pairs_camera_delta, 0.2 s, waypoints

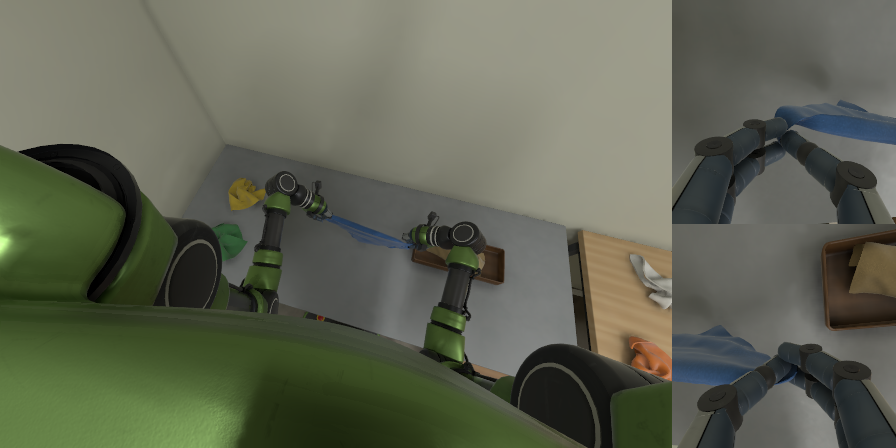R 263 63 865, -8 21 97, 94 33 0, 0, tips 0 -3 146, 12 4 146, -12 7 148. L -52 -29 907, 18 30 94, 94 21 -25, 0, tips 0 6 146, 12 -6 147, -12 -5 147. Base. Head 18 66. Camera 1823, 0 -41 -91

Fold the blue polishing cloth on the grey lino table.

R: position x=-5 y=+22 z=+10 rotation rx=+0.1 ry=+0.8 rz=-0.3 thumb thumb_x=+0 thumb_y=+9 thumb_z=-5 index index_x=+0 index_y=-6 index_z=-3 middle middle_x=+0 middle_y=-10 middle_z=-4 | L: position x=-5 y=+22 z=+10 rotation rx=+0.4 ry=-0.9 rz=+0.4 thumb thumb_x=+0 thumb_y=-10 thumb_z=-4 index index_x=+0 index_y=+7 index_z=-3 middle middle_x=+0 middle_y=+8 middle_z=-3 | base forward=+0 left=+0 turn_left=+0.0
